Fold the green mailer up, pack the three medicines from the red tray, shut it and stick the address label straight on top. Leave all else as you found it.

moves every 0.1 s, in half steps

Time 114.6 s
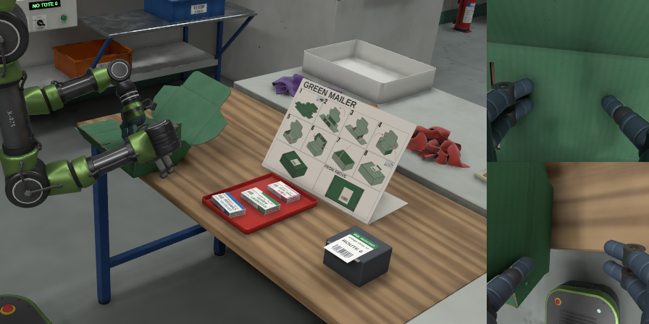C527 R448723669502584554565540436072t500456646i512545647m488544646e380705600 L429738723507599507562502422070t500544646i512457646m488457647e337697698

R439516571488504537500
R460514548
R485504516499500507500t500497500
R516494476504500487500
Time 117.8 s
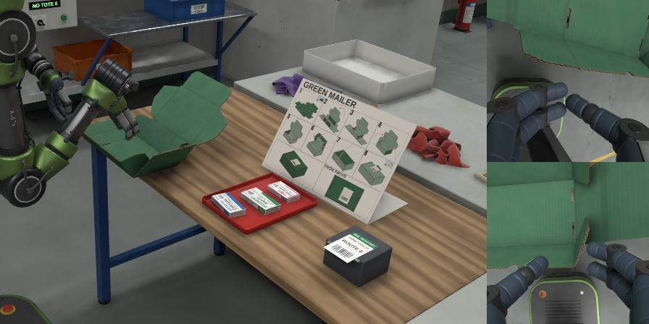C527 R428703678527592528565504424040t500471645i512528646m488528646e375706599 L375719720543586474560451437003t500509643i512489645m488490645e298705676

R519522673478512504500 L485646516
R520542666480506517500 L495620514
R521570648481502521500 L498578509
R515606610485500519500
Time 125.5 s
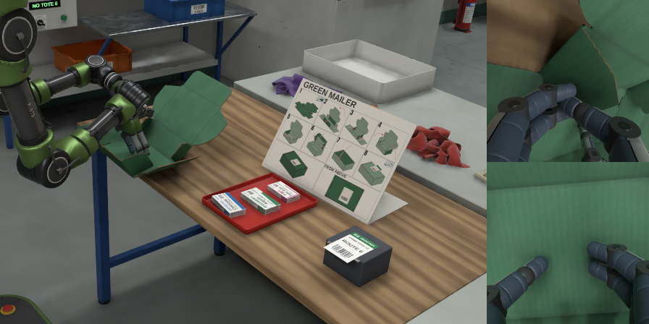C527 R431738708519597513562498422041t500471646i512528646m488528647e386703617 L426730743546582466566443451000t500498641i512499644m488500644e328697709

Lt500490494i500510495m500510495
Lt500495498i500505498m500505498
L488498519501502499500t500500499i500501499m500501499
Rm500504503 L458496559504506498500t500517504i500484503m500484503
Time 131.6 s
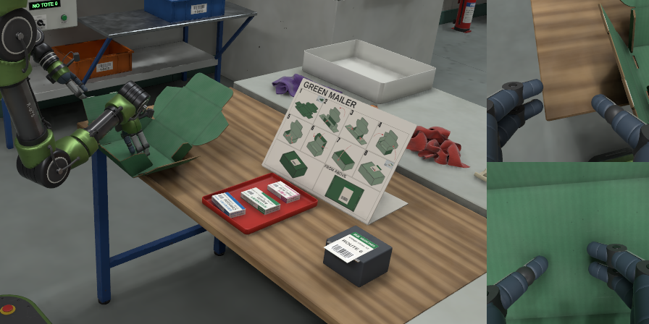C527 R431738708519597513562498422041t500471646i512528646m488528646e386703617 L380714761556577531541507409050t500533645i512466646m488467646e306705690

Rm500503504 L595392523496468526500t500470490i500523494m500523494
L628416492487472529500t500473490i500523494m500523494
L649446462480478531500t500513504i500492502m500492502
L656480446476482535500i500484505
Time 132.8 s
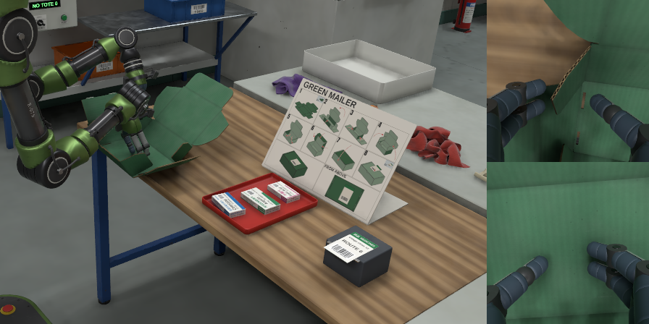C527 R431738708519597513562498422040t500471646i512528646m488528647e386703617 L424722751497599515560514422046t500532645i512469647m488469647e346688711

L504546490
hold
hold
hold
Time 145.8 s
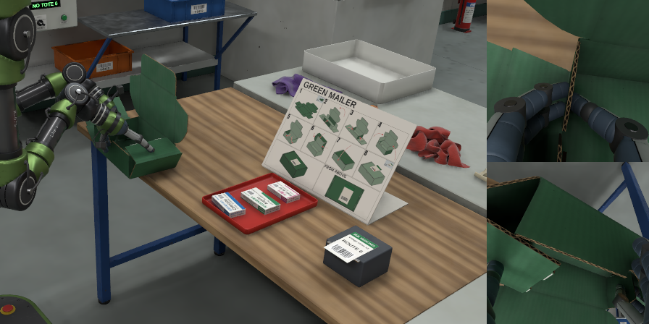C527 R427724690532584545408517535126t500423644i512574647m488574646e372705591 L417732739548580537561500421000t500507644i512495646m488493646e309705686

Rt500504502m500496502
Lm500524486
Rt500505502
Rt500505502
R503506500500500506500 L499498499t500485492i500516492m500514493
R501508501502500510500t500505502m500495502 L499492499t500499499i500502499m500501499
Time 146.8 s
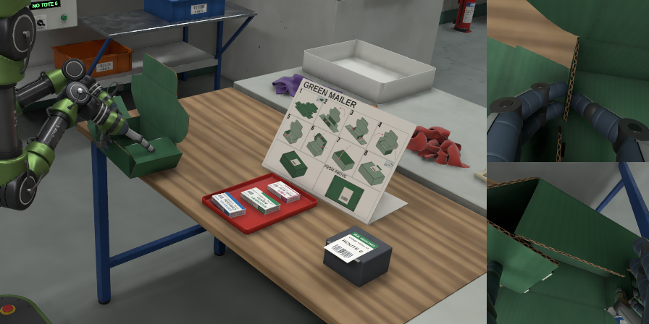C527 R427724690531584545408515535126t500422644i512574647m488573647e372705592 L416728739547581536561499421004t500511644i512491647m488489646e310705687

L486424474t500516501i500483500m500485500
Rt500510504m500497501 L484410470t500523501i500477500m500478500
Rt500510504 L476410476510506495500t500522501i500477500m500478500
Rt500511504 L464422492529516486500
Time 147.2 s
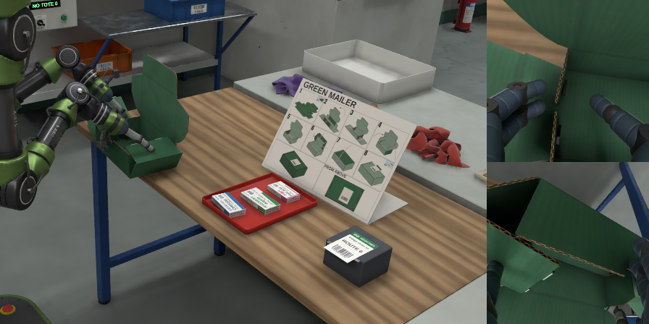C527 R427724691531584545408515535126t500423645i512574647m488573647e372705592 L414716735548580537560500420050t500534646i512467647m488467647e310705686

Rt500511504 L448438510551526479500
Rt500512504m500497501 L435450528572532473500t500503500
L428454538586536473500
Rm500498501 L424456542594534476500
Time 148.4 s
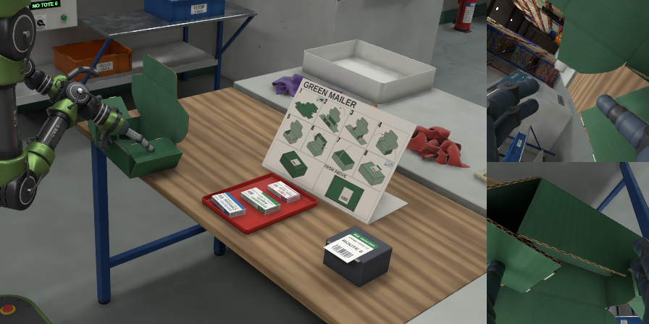C527 R427724690531583545408516535126t500425645i512574647m488573646e372705592 L393700747589502546517591463060t500539646i512462647m488462646e286703664

Rt500514505 L493500507594550517500
L493500507594550517500
R500512497503496508500 L493498507594550517500
R498512493503488508500 L495498509593550516500
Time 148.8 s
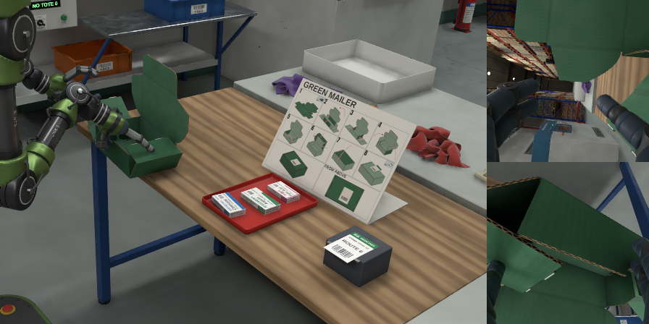C527 R427724690531583545408515535126t500425645i512574647m488573646e372705592 L392699747597494523505600502060t500539646i512462647m488462646e290703664

R498512487505482507500 L495498509593550516500
R495514485506476505500t500514505 L495496509593550516500
R496514483506474505500m500501500 L488496516594544517500
R495514482506472505500t500514505 L473494533593536519500
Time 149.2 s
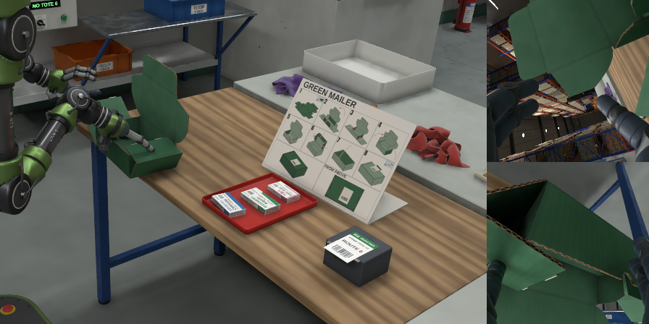C527 R427724688527582551404516525126t500425645i512574647m488572647e370705587 L391699748600500493503585553060t500539646i512462647m488462646e294705669

R496514483505472507500 L461506559592528523500
R496514483506472508500m500501500 L455528589592522529500
R498514485506474508500t500514505 L459554608591520536500
R498514485506474508500 L465574617592522542500
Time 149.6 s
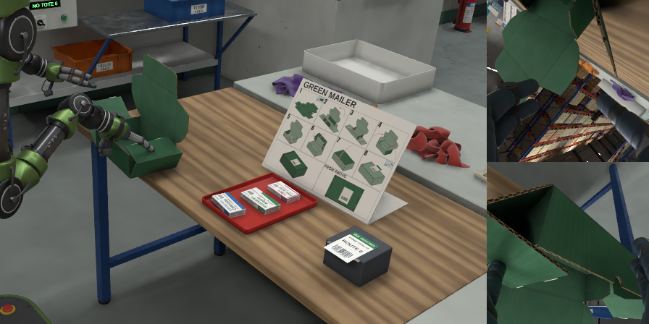C527 R426724686520580556402516513126t500425645i512574647m488574647e367704581 L385703760597521485502551586060t500539646i512462647m488462646e299705675

R498514487506478508500 L476584608589526548500
R498514490505482507500 L485590586586532550500
L495592557585538552500
L503594527582546552500
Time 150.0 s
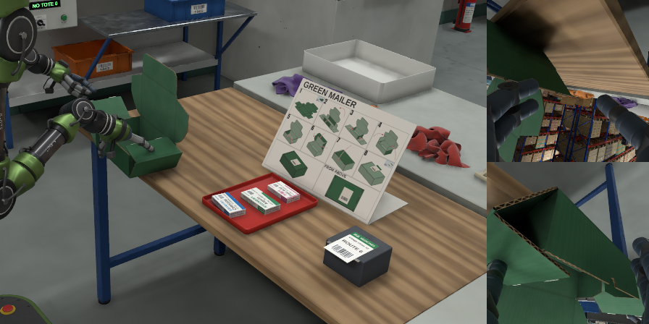C527 R426724685516579559401516505126t500426646i512574647m488574647e364703577 L382716773586548486508515599060t500539646i512462647m488462646e303705685

R497514497 L507584507570542544500
L507556498548530530500
hold
hold
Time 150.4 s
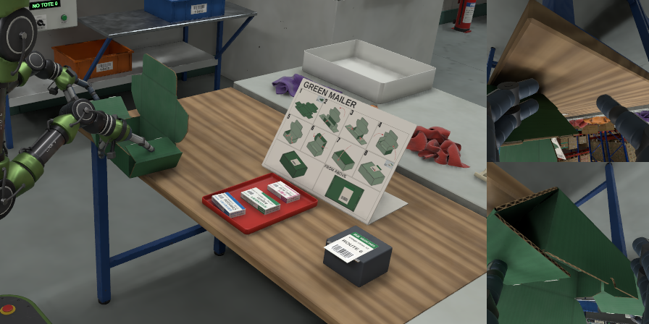C527 R426724685516579560401516505126t500426646i512574647m488574647e363703577 L383727774572568489526487596060t500539646i512462647m488462646e303705685

Rt500512504 L500504497503502503500
hold
hold
L523512483500502500500
L543516466500506500500
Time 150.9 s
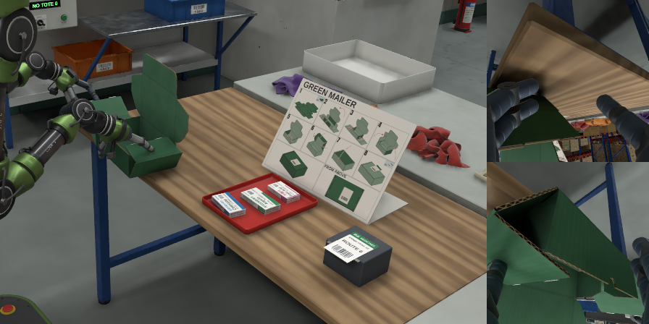C527 R426724685516579560401516505126t500426646i512574647m488574647e363703577 L383727773572569489527487595060t500539646i512462647m488462646e303705685

L551494458497510503500
Rt500511504 L546458455497512506500
L541430454498512514500
L540420450501512523500
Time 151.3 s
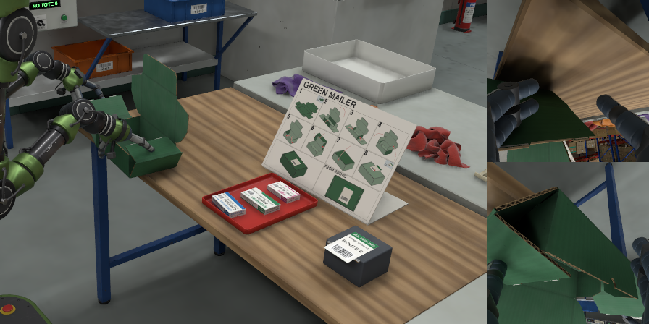C527 R426724685516579560401516505126t500426646i512574647m488574647e363703577 L390724767569571485532489594060t500539646i512462647m488462646e304705686

L544424442502512531500
L547430435505514537500
L553440429505514542500
L555450423507512544500
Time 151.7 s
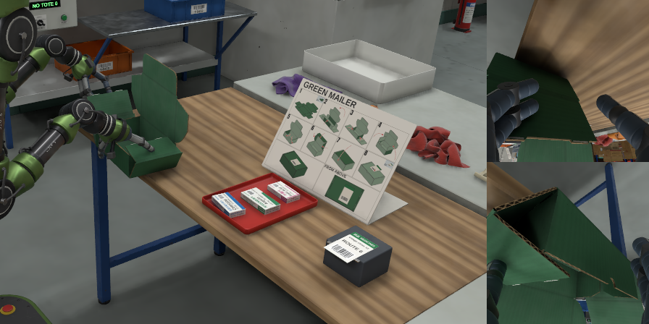C527 R426724685516579560401516505126t500426646i512574647m488574647e363703577 L396714759557580482539493592060t500539646i512462647m488462646e310705691

L559462419507510544500
L559474419504506541500
Rt500511503 L555488426494492543500
L546500437485478543500
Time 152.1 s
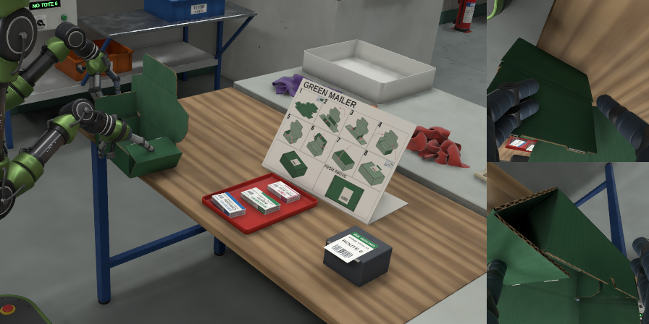C527 R426724685516579560401516505126t500426646i512574647m488574647e363703577 L406709746534592481544502590060t500539646i512462647m488462646e320702696

L541512445485460540500
L536522451488448535500
L531534453499444528500
L529546456508444521500m500499501
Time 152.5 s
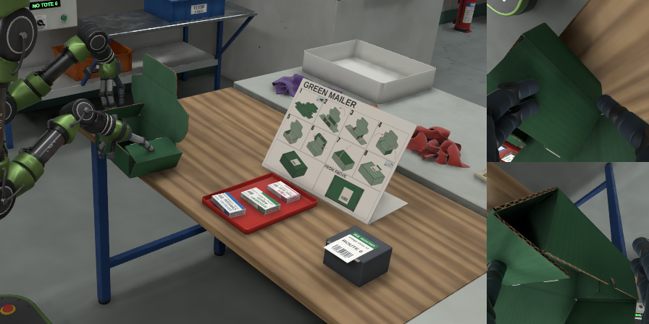C527 R426724685516579560401516505126t500426645i512574647m488574647e363703577 L411712738520596481521515597059t500539646i512462647m488463646e331699697

L520556459525454514500m500498501
L509562465539462508500
Rt500510504 L497558476547464504500
L488554487547458502500
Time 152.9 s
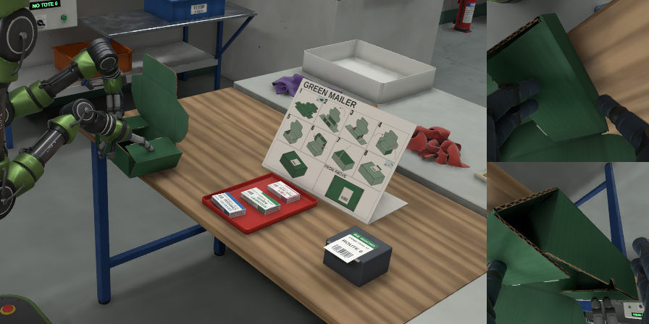C527 R426724685516579560401516504126t500426645i512574647m488574647e363703577 L414720733516599499498501600060t500539646i512463646m488462647e331700691

L481552497534450498500m500500499
L478556507518444495500
L475562513497448489500
Rt500510504 L478562515481454483500
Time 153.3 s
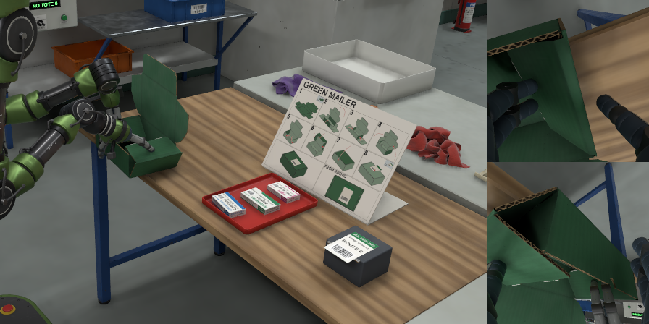C527 R426724685515578560401516504126t500426645i512574647m488574647e363703577 L411728733515597516471488595061t500539646i512461646m488462646e328701688

L482548514479470484500
L489530509485482489500i500501501
Li500502501
L499504501
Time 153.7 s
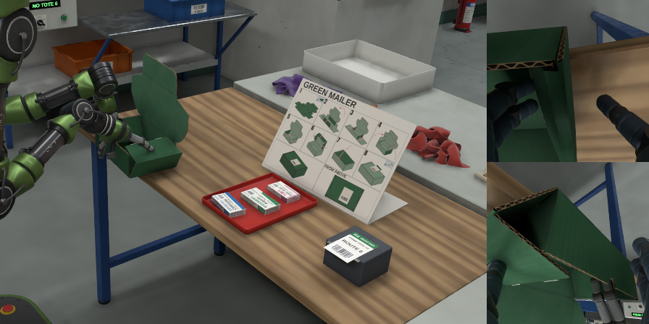C527 R426724685516579560401516504126t500425646i512574647m488574647e363703577 L409734734520597510458499591061t500539646i512459647m488462646e326702689

L500502500499500499500i500504500
hold
Li500504500
L499500501i500504500
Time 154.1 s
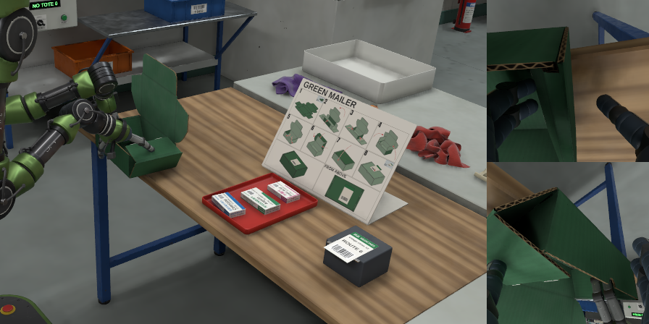C527 R426724685516578560401516504126t500426646i512574647m488574647e363703577 L409734734521597509458500591061t500539646i512460647m488462646e326702689

Lt500496500i500501500m500504501
L499504501t500488500m500512501
L500508500t500488500i500500499
L500512500t500488500m500508500
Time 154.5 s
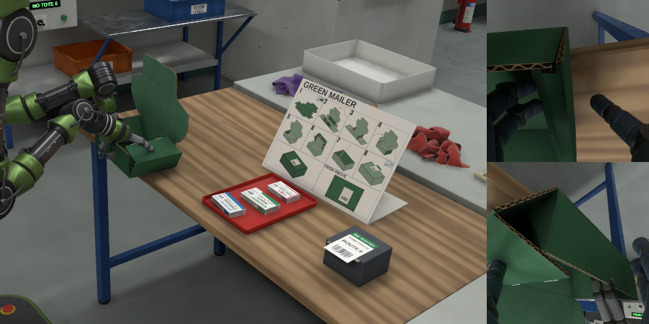C527 R426724685516578560401516504126t500426646i512574647m488574647e363703577 L409734734521597509458500591049t500530646i512460647m488468647e326702689

L500514500t500487500m500498500
L500512500t500487499i500499500m500496499
Lt500498499i500503500m500505499
Lt500492495i500511499m500516497
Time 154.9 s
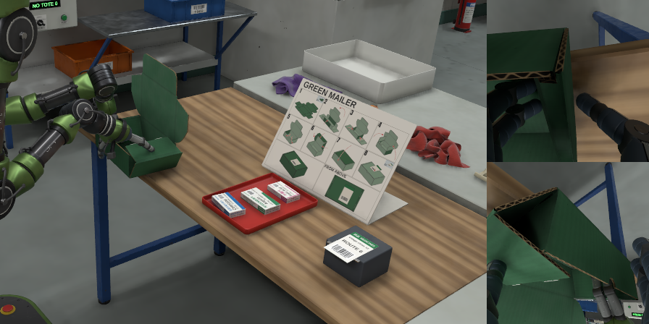C527 R426724685516578560401516504126t500426646i512574647m488574647e363703577 L409736734521597509458500591037t500517645i512460646m488467647e325702689

L499502501t500483490i500521497m500525494
L496500504t500474485i500526494m500529490
L493500507t500479488i500520495m500524491
L492500509t500477488i500521494m500526491
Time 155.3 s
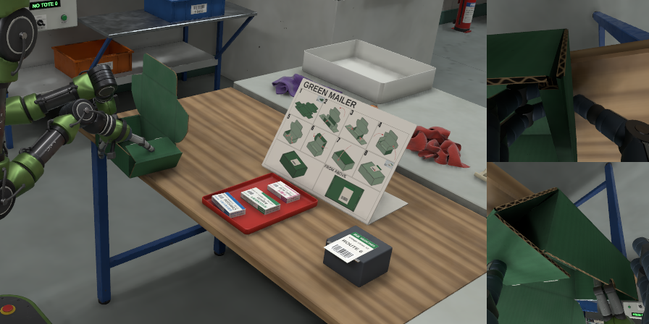C527 R426724685516579560401516504126t500426646i512574647m488574647e363703577 L409736735521597509458500591018t500511640i512473645m488478645e325702689

L493500510
L493498510t500480490i500515496m500521493
Rt500510503 L495498506t500482491i500513496
L495498506t500483492i500514496m500519494
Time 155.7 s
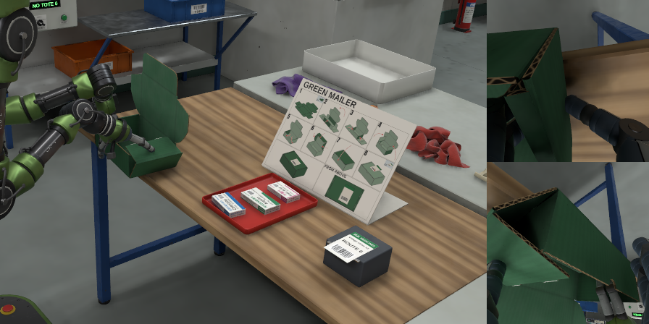C527 R426724685516579560401516505126t500425646i512574647m488574647e363703577 L408736736521597509458500591004t500504639i512481643m488485644e325702689

Li500516495m500520493
Lt500482491i500518494m500522492
hold
Lt500481489i500519492m500523490
hold
Rt500508503
hold
Lt500486492i500515494m500518493
Lt500495497i500505498m500506498
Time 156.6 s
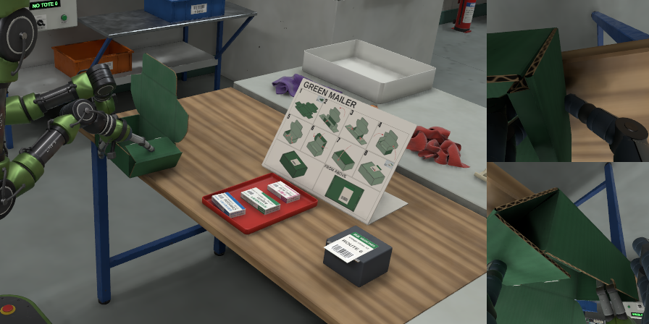C527 R426724685515578560401516504126t500426645i512574647m488574647e363703577 L408736736521597509458500591004t500503641i512481644m488485645e324702689

Lt500501500i500499500m500499500
Lt500502500i500498500m500498500
Lt500503500i500497500m500497500
Lt500504500i500497500m500497500
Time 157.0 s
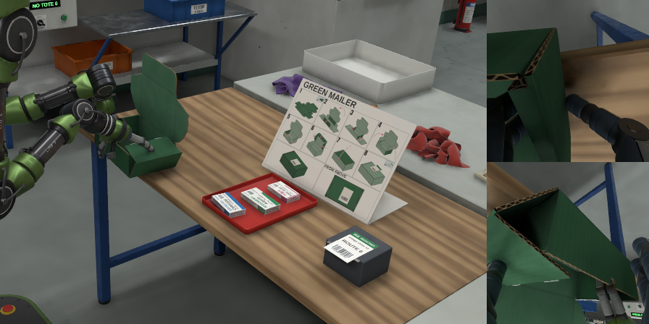C527 R426724685515579560401516504126t500426645i512574647m488574647e363703577 L408736737521597509458500591011t500506641i512477645m488481646e324702689

Rt500508504 Lt500520503i500486501m500488500
Lt500529504i500476501m500478500
Lt500535503i500472501m500474500
Rt500508503 Lt500527501
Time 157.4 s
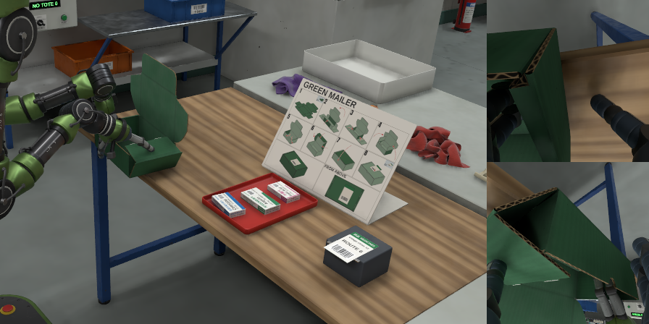C527 R426724685515578560401516504126t500426646i512574647m488574647e363703577 L408736737521597509458500591065t500538645i512452647m488459647e324702689

Lt500516500i500492500
Li500501500m500496500
Li500504500
Li500504500
Rt500507502 L499498499501498501500t500501500
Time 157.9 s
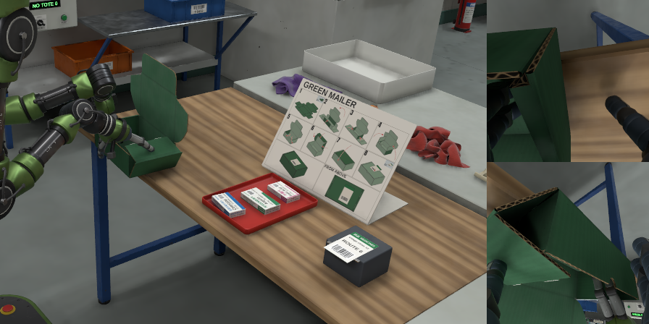C527 R426724685515578560401516504126t500426646i512574647m488574647e363703577 L408736737521597509458500591079t500548645i512451646m488452646e324702689

L493492496503490503500
L487482494505484507500
L487468499512498513500
L493456505518520519500
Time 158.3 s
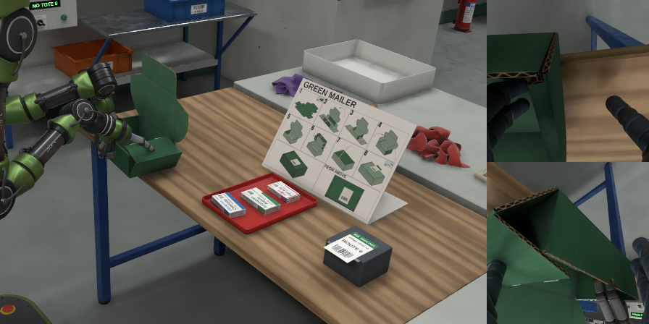C527 R426724685515578560401516504126t500426645i512574647m488574647e363703577 L406733736516598513455495589080t500549645i512452646m488452646e325702689

L502450510527542524500
L509450508531558525500
L514456502534566525500
L518462498537570522500
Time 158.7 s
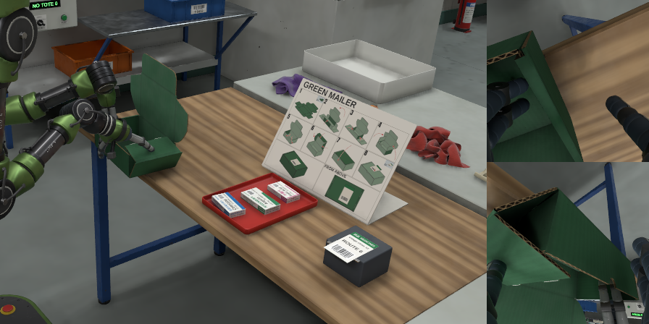C527 R426724685515578560401516504126t500426645i512574647m488574647e363703577 L407726738509596525483477596080t500549645i512452646m488452646e326702687

L521470489538572521500
L520476483538574518500
L522484479535574515500
L519490479532572515500
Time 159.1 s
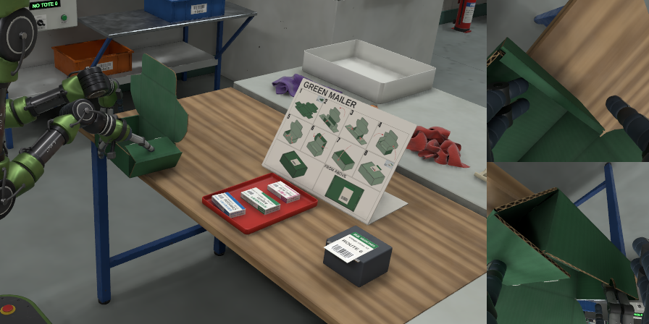C527 R426724685515578560401516504126t500426645i512574647m488574647e363703577 L411722736512591539523459588080t500549645i512452646m488452646e320704685

L519496479526570516500
L517500481521564516500
Rt500507503 L512500487513548512500
L508500491
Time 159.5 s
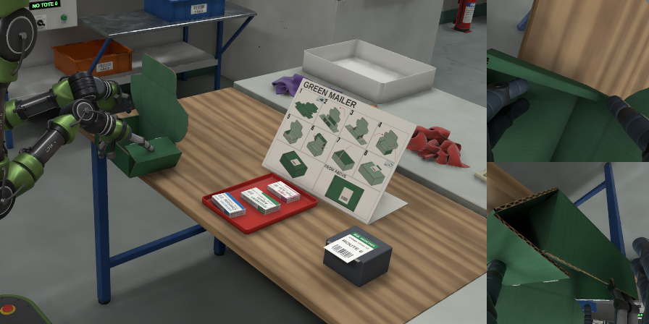C527 R426724685515579560401516504126t500425645i512574647m488574647e363703577 L413722733518588544552454572080t500549645i512452646m488452646e313705683

hold
hold
hold
hold
L499512504497502503500
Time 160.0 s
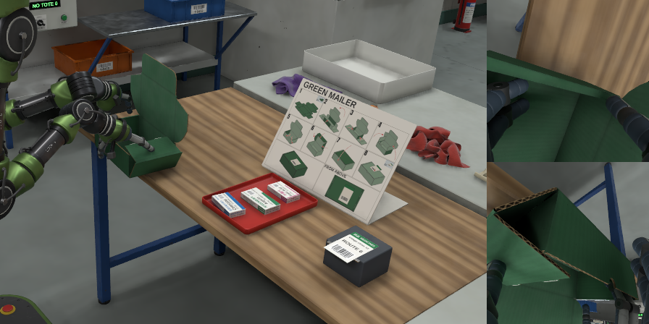C527 R426724685515578560401516504126t500425646i512574647m488574647e363703577 L414722733519588544555454570080t500549645i512452646m488452646e312705683

L497522506495504509500
L498534509489504512500
L499536510487504515500
L502538510484504515500
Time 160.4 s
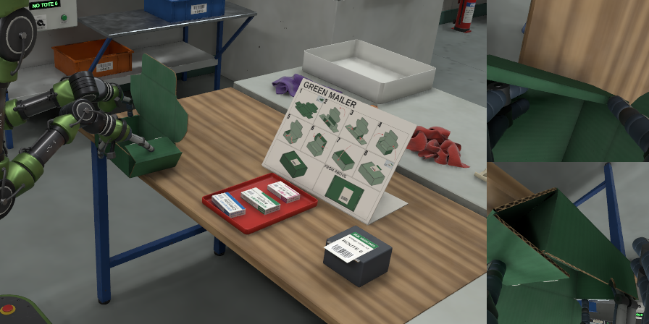C527 R426724685515578560401516504126t500425646i512574647m488574647e363703577 L413725734515590540558459570082t500551644i512452646m488452646e313705683

L502546510482506517500t500499501
L502548510484504515500
Lt500492502
Rt500508503 L499536504491502510500t500490503i500501500m500501500
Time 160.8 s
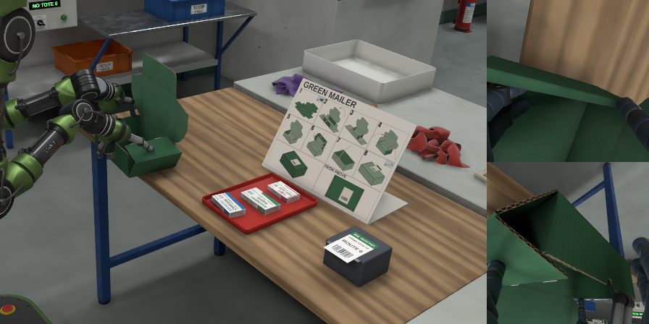C527 R425724684514578560401516503126t500425645i512574647m488574647e363703577 L414726734515592537560462570090t500559643i512452646m488452646e314704684

L497528503493500507500t500483502i500507500m500507500
L497514500499500501500t500476502i500512500m500513500
Rt500509503 L494502497504500498500t500471501i500515499m500514499
L493500496t500475501i500509500m500507500
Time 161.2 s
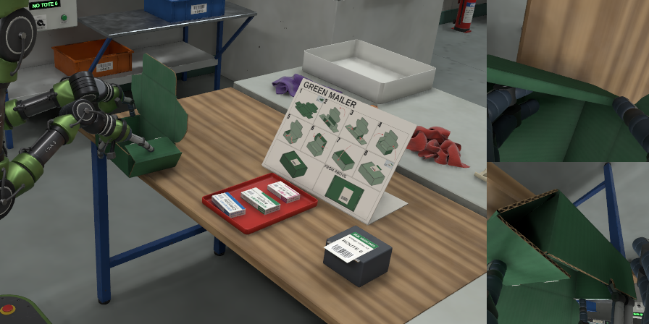C527 R426724685515578560401516504126t500426646i512574647m488574647e363703577 L414726734517590540559458569074t500553644i512459647m488465646e313705684

L493502496501500501500t500481501i500503500m500499500
Lt500488501i500499500m500494501
Rt500506502 Lt500493501i500497500m500492501
Lt500495500i500496500m500493500
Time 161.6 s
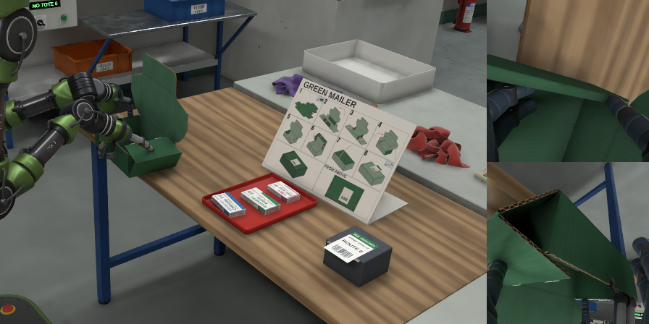C527 R426724685515578560401516504126t500426646i512574647m488574647e363703577 L414725734518589541559457568073t500549645i512460647m488459647e312705683

Lt500496500i500495500m500495500
R499510499t500508501i500496500m500496500 L497506500493500505500t500497500i500495500m500496500
R497500495499500504500t500513500i500488500m500488500 L501502501479494511500t500497501i500496500m500497500
R494486489499500501500 L506496503461488516500t500497501
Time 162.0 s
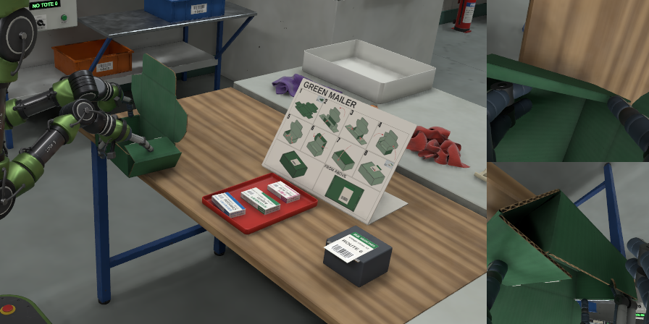C527 R426724684515579560401516504119t500430645i512565647m488566647e363703577 L414725734516591537559461571079t500551645i512455647m488455647e313705683

R495460469500500500500t500514501i500490499m500490499 L507492501447482514500i500498500m500498500
R502438450t500514501i500490500m500489500 L507492501438482506500t500498501i500497500m500498500
R515420430500498506500t500513501i500489500m500489500 L502494504435488495500m500498500
R528420421498494514500t500512500i500489500m500488500 L497498506434494484500
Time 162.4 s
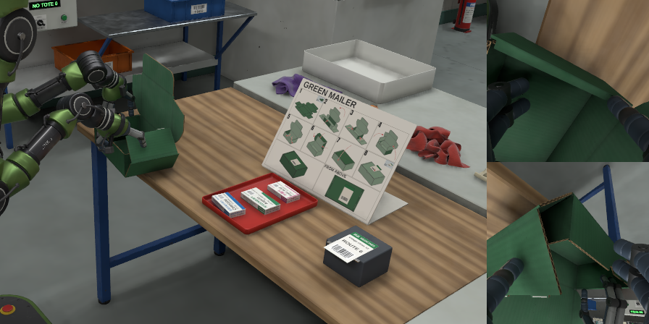C527 R426715677514579560401515504089t500446646i512553647m488553647e360702574 L415722733514598511553483583081t500550645i512452647m488453647e322703687

R550440426496486531500t500511500i500489500m500489500 L493502510436502475500
R572468441496478547500t500511500i500489500m500488500 L491506510440506468500t500498501
R595498457495468565500t500502500i500499500m500498500 L488510511444510463500
R614518465493460580500t500513498i500490499m500490499 L488512511447512460500t500498501
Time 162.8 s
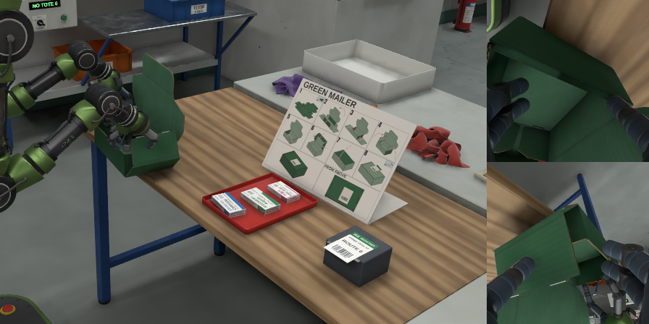C527 R436711668488581558401490493070t500456646i512544647m488543647e361704588 L414720734532593484554496584081t500550645i512452647m488452647e319703690

R626532473492456587500t500505500i500495500m500495500 L491514508459510468500
R629542479493456585500m500496500 L493514505469506480500t500498501
R613558502495466568500i500499500 L496512499481504491500t500498501
R588572528497478545500t500499500
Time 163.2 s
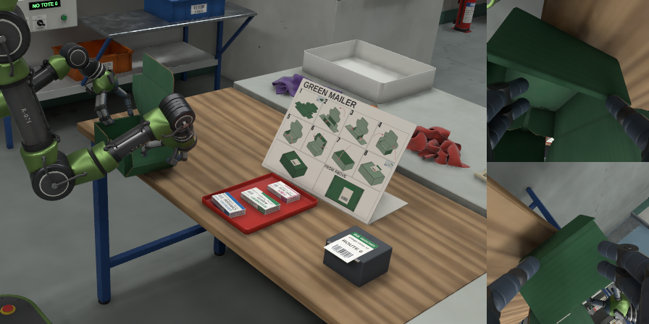C527 R454718666444568547417450474060t500461646i512538647m488538647e393703605 L413720736543585470557500582079t500549645i512452647m488452647e314704691

R554564532
R525542526499496510500
hold
L498512493
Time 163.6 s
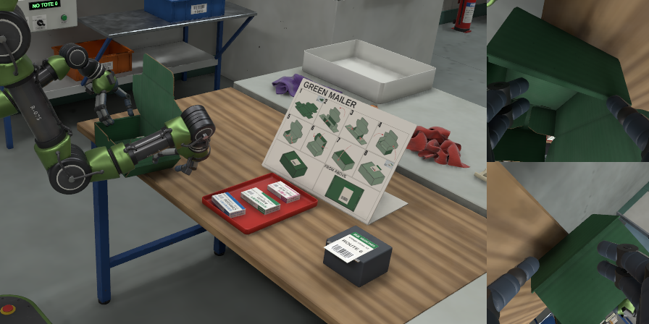C527 R459725670438564545422444472060t500461645i512538647m488538647e402700609 L413720735544585470557500582081t500550646i512452647m488452647e314704690

hold
hold
R474500514499508499500
R449496530496516496500
R436484545486528485500
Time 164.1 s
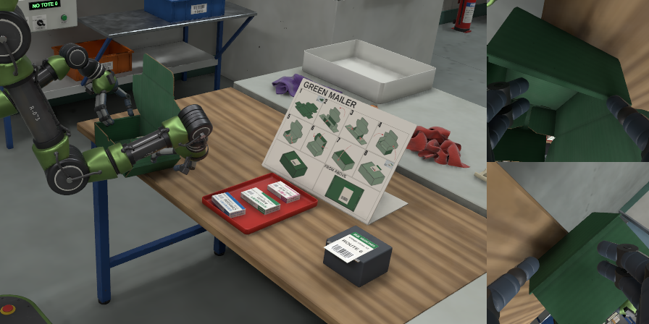C527 R457725672439565546421444475060t500461645i512538647m488538647e400701609 L413720735544585470557500582080t500550646i512452647m488452647e314704690

R439470553477536474500
R448464558466538466500 Lt500497500
R452464562458536463500
R454472566451532462500 Lt500496500
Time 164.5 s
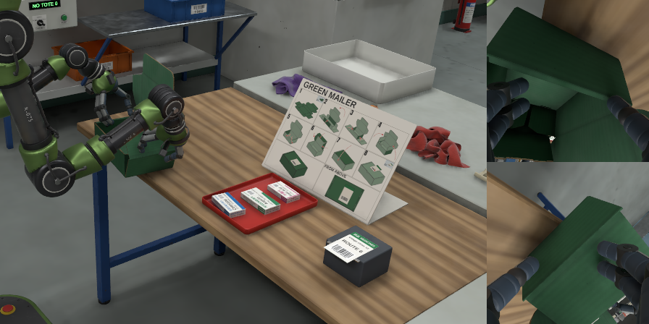C527 R448721680459579545411455498060t500461645i512538647m488538647e391703610 L413720735544585470557500582081t500550645i512452647m488452647e314704690

R456480568450530460500
R458492562448530459500 Lt500496501
R463500550452532457500
R469510534459536455500
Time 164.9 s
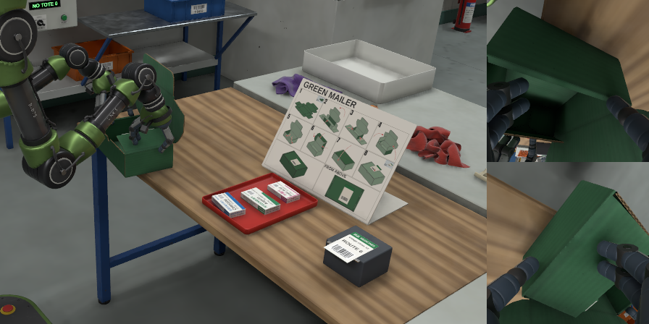C527 R442719689483595526405477522060t500461645i512538646m488538647e389702618 L413720736544585470557500582080t500550645i512452647m488452647e314704691

R474518520468542452500 Lt500496501
R482524505473546452500
R485532492479552454500
R492540482487556467500
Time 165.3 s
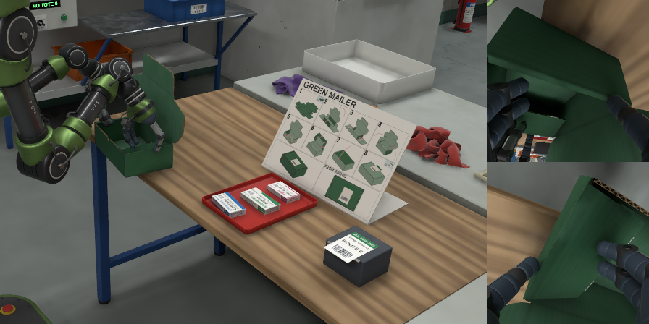C527 R439722691511599511411505545060t500461645i512538646m488538647e384702621 L413720736544585470557500582080t500550646i512452647m488452647e314704690

R497550476498558482500
R503558473511554499500
R506562473525546511500i500500501
R505548480523532513500 Lt500495501
